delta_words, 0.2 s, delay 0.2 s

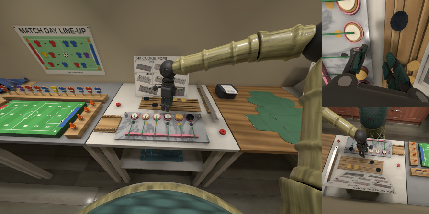R 38 435 513, 0 100 0, 37 0 93, 52. Camera 503, 0 66 76, 100 0 0

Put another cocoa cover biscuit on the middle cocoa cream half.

R left 71 away 57 tipaway 1 cw 1
